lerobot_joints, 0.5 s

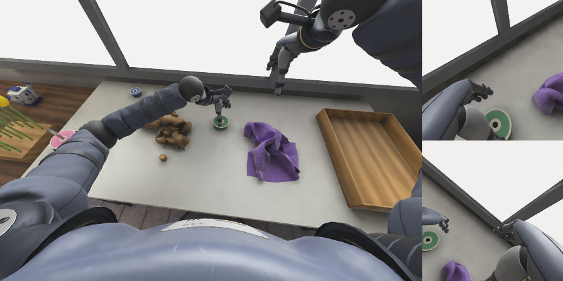R joints 95 46 -69 119 70 -98 67, 502 -159 281, 0 0 -100, 100 0 0, 96, tips 15 -12 123, 21 106 124, 4 106 125, -13 107 122, -28 104 102. L joints 58 26 -64 105 46 -69 56, 535 -26 84, -11 -32 -94, -95 32 0, 95, tips 15 8 124, 21 -102 126, 4 -102 126, -13 -102 122, -28 -102 104. Torso joints 617. Base. Head 3 58. Camera 119 4 534, 53 3 -85, 6 -100 0
{"right_j1.pos": 94.9, "right_j2.pos": 46.2, "right_j3.pos": -68.5, "right_j4.pos": 119.0, "right_j5.pos": 69.7, "right_j6.pos": -97.9, "right_j7.pos": 67.2, "right_grip.pos": 100, "right_thumb_x.pos": 14.9, "right_thumb_y.pos": -12.0, "right_thumb_z.pos": 123.1, "right_index_x.pos": 21.1, "right_index_y.pos": 105.6, "right_index_z.pos": 124.2, "right_middle_x.pos": 3.9, "right_middle_y.pos": 106.3, "right_middle_z.pos": 125.3, "right_ring_x.pos": -12.6, "right_ring_y.pos": 106.7, "right_ring_z.pos": 121.6, "right_little_x.pos": -28.1, "right_little_y.pos": 104.3, "right_little_z.pos": 102.2, "left_j1.pos": 57.9, "left_j2.pos": 26.0, "left_j3.pos": -63.6, "left_j4.pos": 104.6, "left_j5.pos": 46.5, "left_j6.pos": -69.1, "left_j7.pos": 56.5, "left_grip.pos": 99, "left_thumb_x.pos": 15.0, "left_thumb_y.pos": 8.4, "left_thumb_z.pos": 124.1, "left_index_x.pos": 21.1, "left_index_y.pos": -101.6, "left_index_z.pos": 125.6, "left_middle_x.pos": 3.8, "left_middle_y.pos": -101.6, "left_middle_z.pos": 125.6, "left_ring_x.pos": -12.6, "left_ring_y.pos": -102.3, "left_ring_z.pos": 121.9, "left_little_x.pos": -27.7, "left_little_y.pos": -101.7, "left_little_z.pos": 103.8, "t1.pos": 617.4, "forward.pos": 0.0, "left.pos": 0.0, "turn_left.pos": 0.0, "pan.pos": 3.4, "tilt.pos": 58.0}

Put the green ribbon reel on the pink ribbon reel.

{"right_j1.pos": 94.9, "right_j2.pos": 46.3, "right_j3.pos": -68.5, "right_j4.pos": 119.0, "right_j5.pos": 69.8, "right_j6.pos": -97.9, "right_j7.pos": 67.2, "right_grip.pos": 100, "right_thumb_x.pos": 14.9, "right_thumb_y.pos": -12.0, "right_thumb_z.pos": 123.1, "right_index_x.pos": 21.1, "right_index_y.pos": 105.6, "right_index_z.pos": 124.3, "right_middle_x.pos": 3.9, "right_middle_y.pos": 106.3, "right_middle_z.pos": 125.3, "right_ring_x.pos": -12.6, "right_ring_y.pos": 106.7, "right_ring_z.pos": 121.6, "right_little_x.pos": -28.1, "right_little_y.pos": 104.3, "right_little_z.pos": 102.2, "left_j1.pos": 54.1, "left_j2.pos": 26.2, "left_j3.pos": -64.6, "left_j4.pos": 101.1, "left_j5.pos": 44.5, "left_j6.pos": -63.8, "left_j7.pos": 54.1, "left_grip.pos": 99, "left_thumb_x.pos": 15.0, "left_thumb_y.pos": 8.5, "left_thumb_z.pos": 124.6, "left_index_x.pos": 21.2, "left_index_y.pos": -102.2, "left_index_z.pos": 125.0, "left_middle_x.pos": 3.7, "left_middle_y.pos": -101.6, "left_middle_z.pos": 125.7, "left_ring_x.pos": -12.7, "left_ring_y.pos": -102.2, "left_ring_z.pos": 121.9, "left_little_x.pos": -27.7, "left_little_y.pos": -101.6, "left_little_z.pos": 103.9, "t1.pos": 617.4, "forward.pos": 0.0, "left.pos": 0.0, "turn_left.pos": 0.0, "pan.pos": 3.4, "tilt.pos": 58.0}
